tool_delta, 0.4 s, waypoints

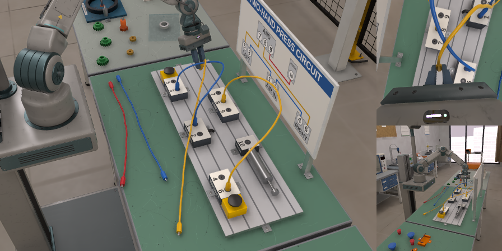R 46 1000 1287, 23 93 -30, -79 0 -61, 14. Camera 1928, 0 72 70, 100 0 0

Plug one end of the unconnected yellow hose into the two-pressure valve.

R552489549506532490486
